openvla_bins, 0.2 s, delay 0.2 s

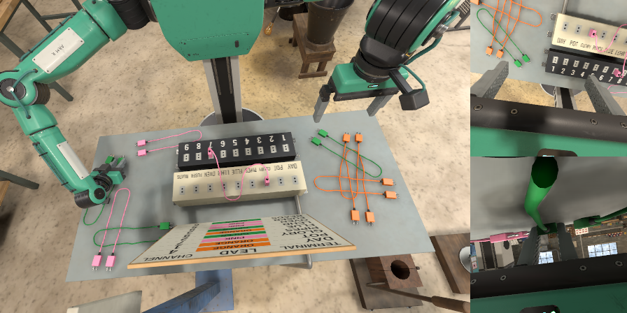R -489 21 922, 5 -56 82, -100 1 6, 24. L 241 -96 477, 7 44 90, -99 11 2, 110. Camera 818, -7 -44 -90

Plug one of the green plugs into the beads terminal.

128 124 118 127 127 126 0 128 128 128 128 128 128 255
